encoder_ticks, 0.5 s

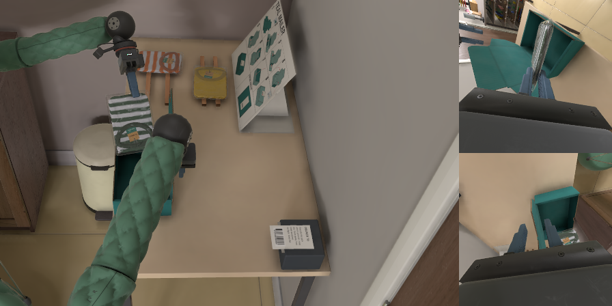R joints 62 31 -69 104 73 -86 -21, 747 0 1032, 2 26 -97, -100 5 0, 36. L joints 7 38 2 111 87 -88 34, 663 342 998, 16 -77 -62, -13 61 -78, 13. Torso joints 820. Camera 679 -882 2097, 16 65 -74, 99 -14 8
2758,2403,1265,3229,2881,1065,1812,36,2131,2478,2068,3310,3038,1046,2430,13,820

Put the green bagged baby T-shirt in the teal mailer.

2758,2404,1266,3233,2881,1064,1815,36,2228,2431,1918,3217,3001,1003,2319,0,820
